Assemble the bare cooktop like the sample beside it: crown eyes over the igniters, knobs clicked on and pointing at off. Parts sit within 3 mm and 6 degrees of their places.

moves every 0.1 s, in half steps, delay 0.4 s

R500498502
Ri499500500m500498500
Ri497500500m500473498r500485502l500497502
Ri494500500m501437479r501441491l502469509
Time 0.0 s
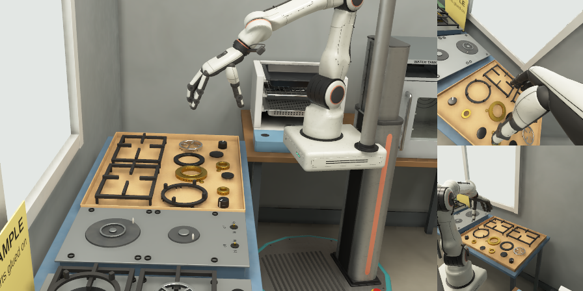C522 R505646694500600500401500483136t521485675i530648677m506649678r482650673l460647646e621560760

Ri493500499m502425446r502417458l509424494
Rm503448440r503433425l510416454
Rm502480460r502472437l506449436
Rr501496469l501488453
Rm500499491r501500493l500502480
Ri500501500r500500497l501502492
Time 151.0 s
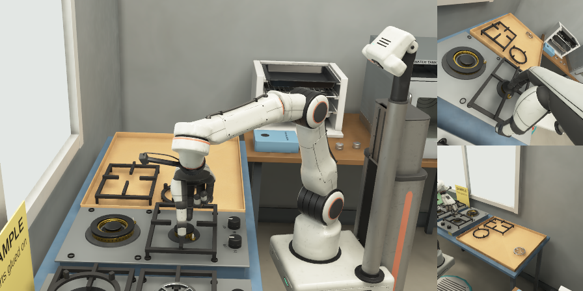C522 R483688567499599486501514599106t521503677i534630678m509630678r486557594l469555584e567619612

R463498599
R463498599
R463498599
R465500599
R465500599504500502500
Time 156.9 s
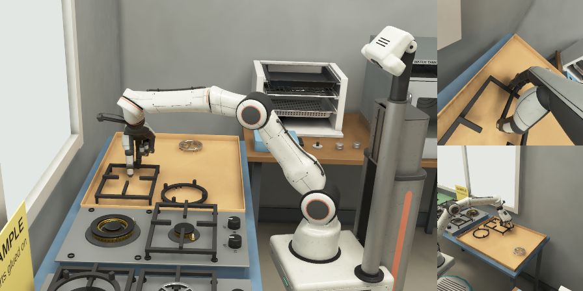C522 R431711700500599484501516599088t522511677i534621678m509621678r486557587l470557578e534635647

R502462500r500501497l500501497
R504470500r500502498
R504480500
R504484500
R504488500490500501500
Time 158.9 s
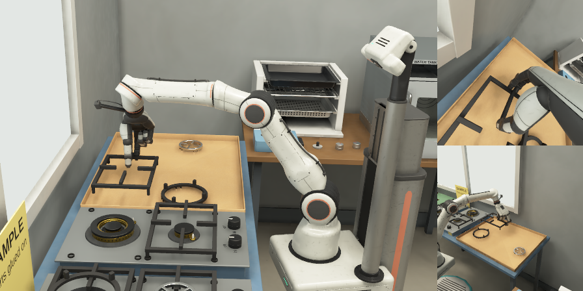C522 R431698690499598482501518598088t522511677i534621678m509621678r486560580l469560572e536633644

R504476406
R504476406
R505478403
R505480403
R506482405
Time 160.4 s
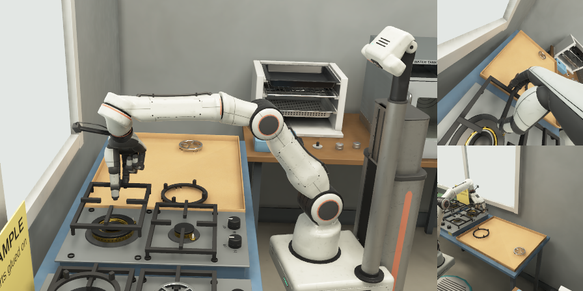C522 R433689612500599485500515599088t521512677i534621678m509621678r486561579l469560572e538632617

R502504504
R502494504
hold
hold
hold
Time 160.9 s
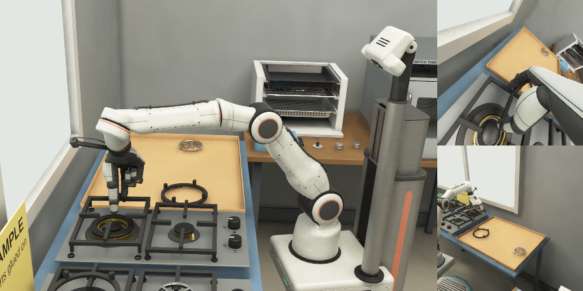C522 R433696606500599485499515599088t521512677i534621678m509621678r486561579l469560572e537633613

hold
Rt504556487
R502490504
hold
hold
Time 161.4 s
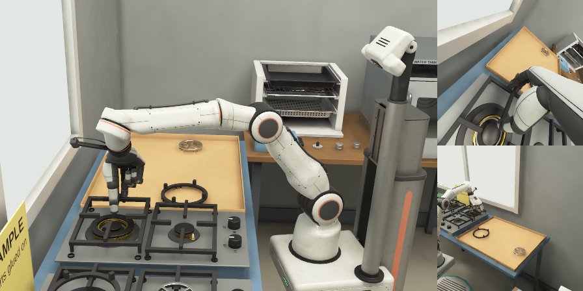C522 R433696606500599484499516599088t521512677i534621678m509621678r486561579l469560572e537633614

hold
R502492504492502501500
R502496504494504500500
R502500504494504500500
R502502502
R502500502
R502500502
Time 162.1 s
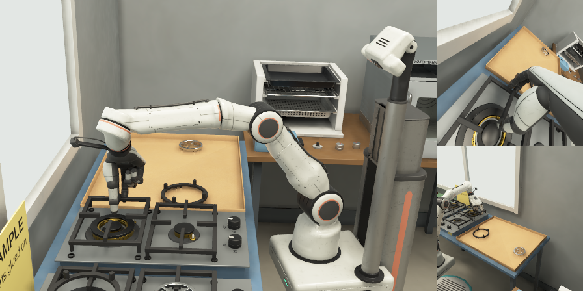C522 R433696606500599484500516599088t521512677i534621678m509621678r486561579l469560572e537633614

R502500502
R502500502t505556487
R502500502
R502500502
R502500502
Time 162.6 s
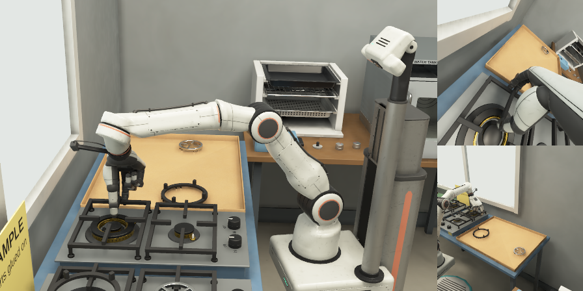C522 R433699606500599485501515599088t521512677i534621678m509621678r486561579l469560572e537633614

hold
hold
R502492502
hold
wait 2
R502490502
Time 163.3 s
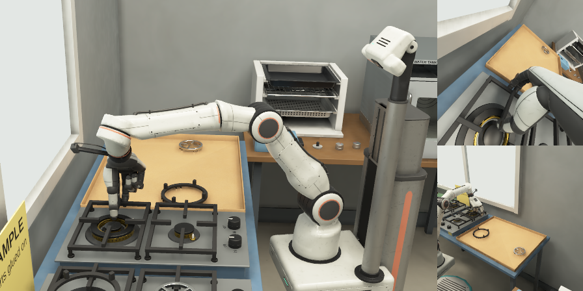C522 R433700606500599485501515599088t522511677i534621678m509621678r486561579l469560572e537633614

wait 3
R502498502500500500500t503541494i498479498m500480497
Rt501512500i499494500m500494500
Rt500499500i500501500m500501500
Rt500498500i500501500m500501500
Rt500499500i500502500m500502500
Rt500499500i500502500m500502500
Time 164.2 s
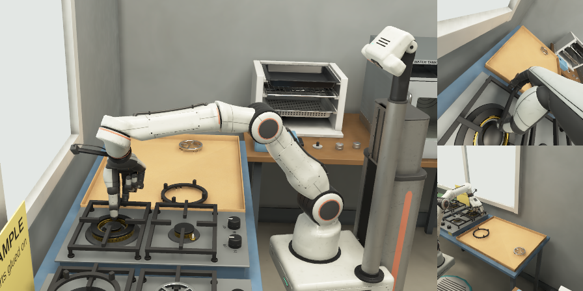C522 R433700606500599487501513599089t522512677i534621678m509621678r486561579l469560572e537633613

Rt500495500i500506500m500506500r500499502l500499502
Rt500492499i500509500m500509500r501498506l500498505
Rt500495500i500506500m500506500r500498510l501496506
Rt500499500i500501500m500501500r499498508l501499505
R502496502t500502500i500497500m500497500r499499503l500500505
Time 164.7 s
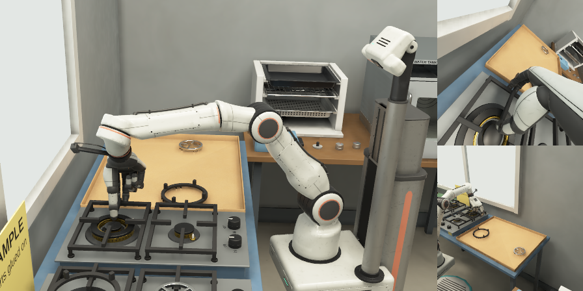C522 R433700606500599485501515599096t522507677i534625678m509625678r486561579l469560572e537633613

R502480506r500500503l500500504
R505464516500502500500t500497500i500502500m500503500r500500503
R513458541r500500503l501500502
R519462567502504500500i500503500r500500503l501500502
R526468586502506500500
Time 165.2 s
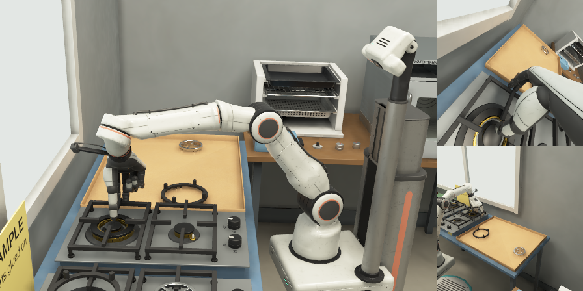C522 R433699606500599485501515599106t522503677i534630678m509630678r486557589l469557581e537633614

R529478596502506500500l501499501
R529484604504506500500
R529488602504506500500t500501500
R531492602504506500500
R531494602504506500500
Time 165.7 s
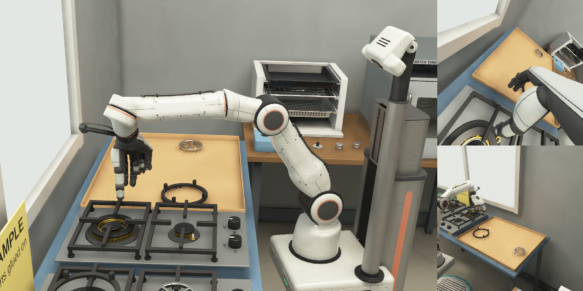C522 R437690622499599486505514599112t521499677i534633678m509633678r486557594l470556584e542629619

R529494604504506500500
R529494604506506498500
R531496602506506498500
R531498602506506500500
R531498602504508500500
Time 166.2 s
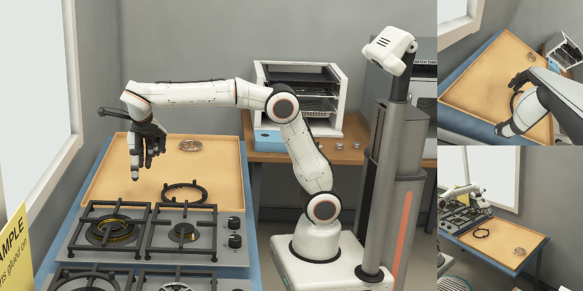C522 R445688651498599488510513599112t521500677i534633678m509633678r486557594l470556584e551623628

R529498602504508500500
R529498602506506500500
R529498602506506500500
R529500600504506500500
R529502602504506500500
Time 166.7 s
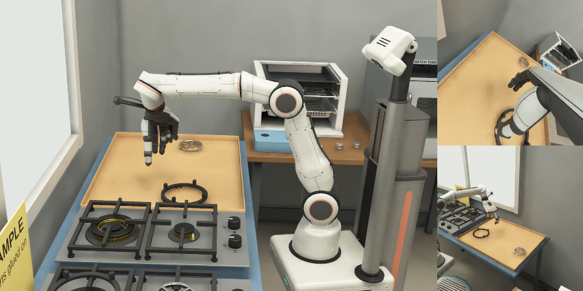C522 R454687682499600490517510598112t521500677i534633678m509633678r486557594l470556584e556621636

R529502600506506500500
R531500600506506500500
R529502600506506500500
R529504602506506500500
R529506600506508500500
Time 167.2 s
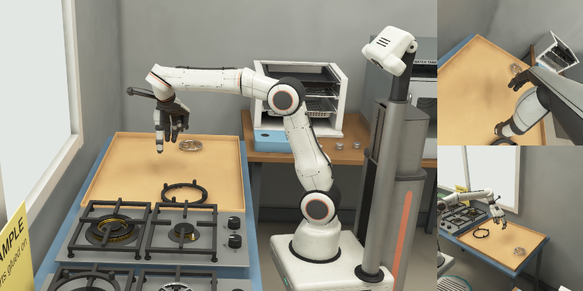C522 R461688708499600492521508597112t521500677i534633678m509633678r486557594l470556584e556621641

R529508600506508500500
R527510600504506500500
R527512600504506500500
R529516600506506500500
R529522596506506500500
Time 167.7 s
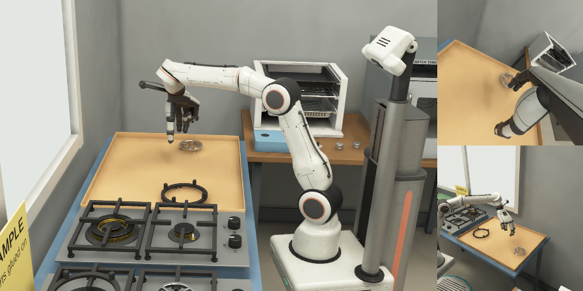C522 R469689736499600496527504596112t521500677i534633678m509633678r486557594l470556584e554624650

R526534592506506500500
R522548583
R516564555504504500500
R508572532
R503560512
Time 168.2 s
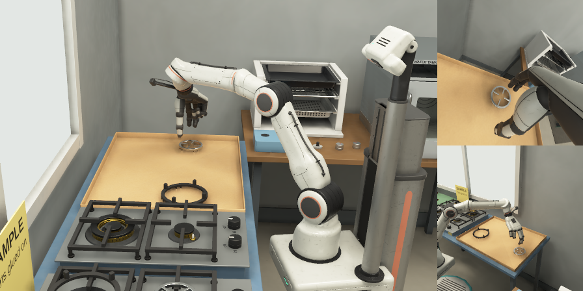C522 R477695764500600498533502594112t521500677i534633678m509633678r486557594l470556584e549631663

R500540500
R500520496
hold
hold
hold
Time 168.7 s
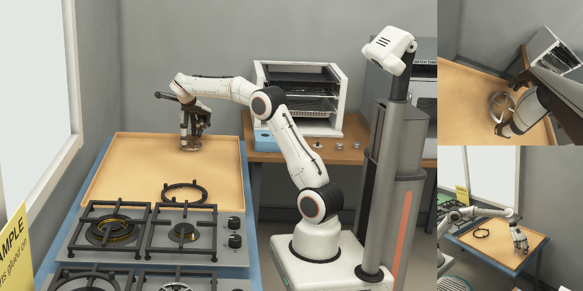C522 R480711776501600499535501594112t521500677i534633678m509633678r486557594l470556584e546637671

hold
hold
R500498496
hold
R502498496
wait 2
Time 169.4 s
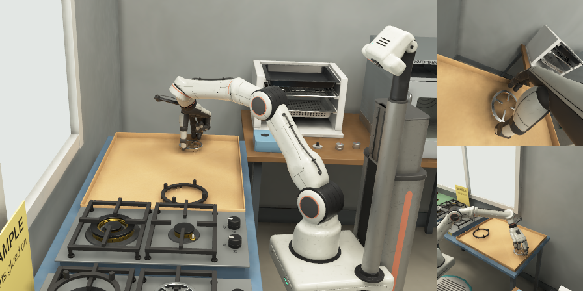C522 R480713775500600500535500594112t521500677i534633678m509633678r486557594l470556584e546637671

R500500500
R502506498
R504514498
R504514498
R502512498
R502506498
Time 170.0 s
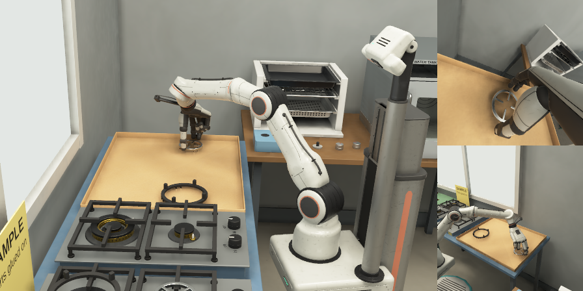C522 R480713775500600500535500594112t521500677i534633678m509633678r486557594l470556584e546636671

R502502498500502500500
hold
Rt500503500i500498500m499497500
Rt500506500i500495500m499495500
hold
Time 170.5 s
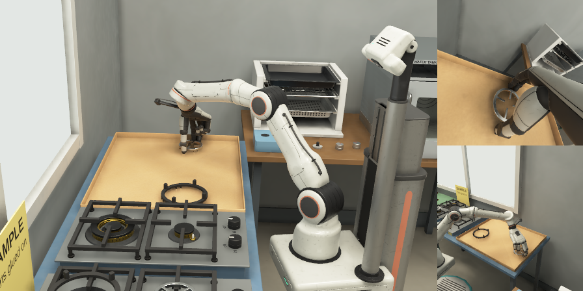C522 R480716775500600500535500594112t521500677i534633678m509633678r486557594l470556584e546636670

Rt500505500i500495500m500495500
Rt500505500i500495500m500495500
Rt500505500i500495500m500495500
Rt499500500i500495500m500495500
Rt500499500i499500500m500495500
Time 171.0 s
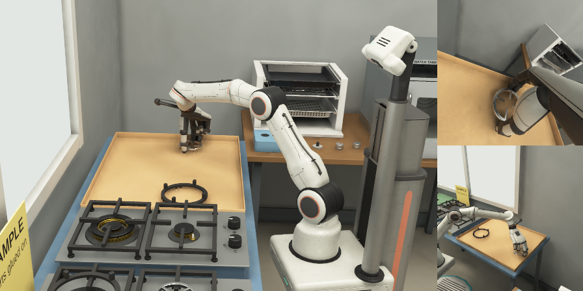C522 R480716775501600500535499594102t522506677i534628678m509630678r486557594l470556584e546637671

Rm500495500
Ri500501500m500495500
Rt500501500m500500501
Rt500511500i500495500m500496500r500500498l500500499
Rt501521500i500490500m500492499r500500496l500500496
Rt501527499i499487500m500487499r500500496l501500496
Rr500500496l501501496
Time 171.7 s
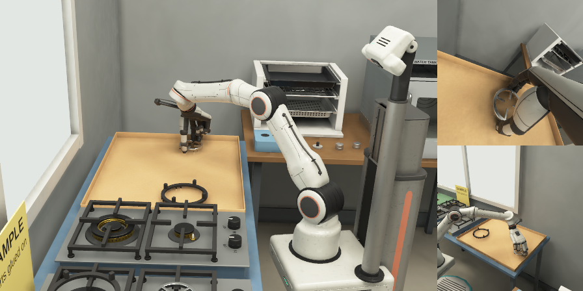C522 R480716775501600500535499594096t522507676i533624678m509624677r486557594l470556584e546637671

Rt501526498i499486499m500485498r500500496l501501496
Rr500500496
Rr500501496l500501497
Ri499487500r500501496l500501497
R502496498
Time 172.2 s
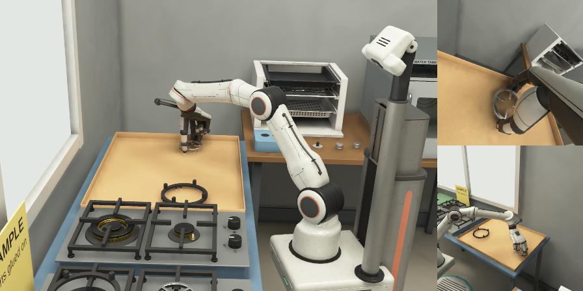C522 R480716775501600500535500593091t521510677i534622678m509623678r486557589l470556579e546637671

R502478498r499501496l500501497
R502454496
R501426490500498502500
R500410476500496502500r500502499l500501499
R502416448500492500500
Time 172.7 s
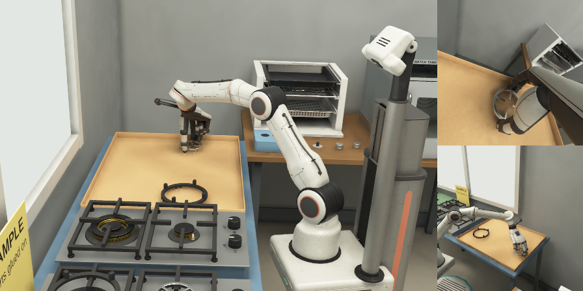C522 R480716775501600500536500593091t522510677i534622678m509623677r486558583l470558575e546637671

R503434422500488500500
R504454406500484500500r499502499
R503466398500484498500
R503476392500484498500
R503482394498482500500
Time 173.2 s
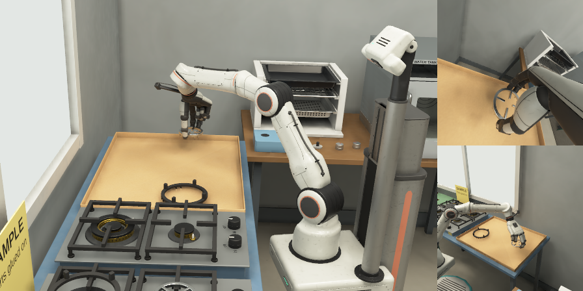C522 R480697767500600500531500595091t522510677i534622678m509623677r486560580l469559572e550631665

R503484392498482500500
R503486392498484498500
R503490392498484498500
R503490392496482500500
R503492392496482500500
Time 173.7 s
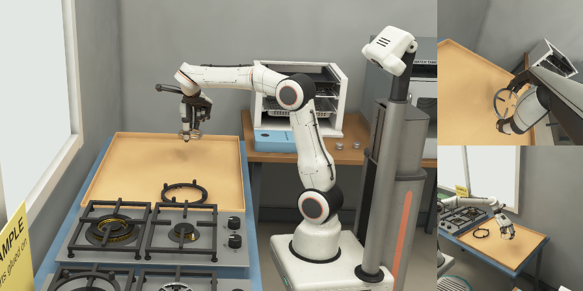C522 R481690739500600501515499599091t522510677i534622678m509623677r485561579l469560572e564620647

R503492392496484498500
R503494390498482498500
R503494392498482500500
R503496394496484500500
R501496394496484498500
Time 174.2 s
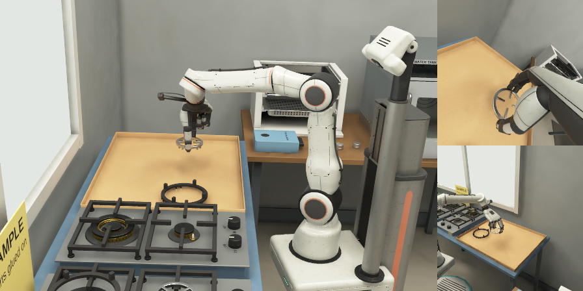C522 R481688709500600501499499600091t522510677i534622678m509623677r485561579l469560572e579615634

R501496392496482498500
R501496390496482498500
R503496392498482500500
R501498394496482500500
R501498394496482498500
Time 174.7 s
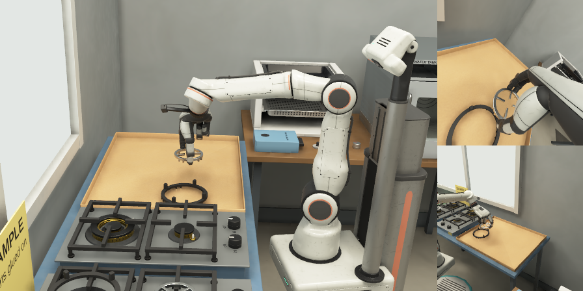C522 R482687676500600502482499598091t522510677i534622678m509623677r485561579l469560572e595615629

R501498392496482498500
R501500392496482498500
R501500392496482498500
R501500392496484500500
R501500392496482500500
